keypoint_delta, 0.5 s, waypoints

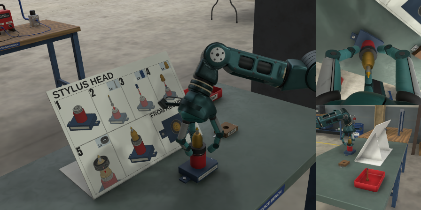R 70 505 783, 0 100 1, 76 -1 66, 51, tips 0 -34 152, 29 17 152, -29 17 152. Camera 1448, -3 43 90, 100 8 0

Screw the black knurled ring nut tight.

R499499500546500484453501512t500505501i496498501m504498500
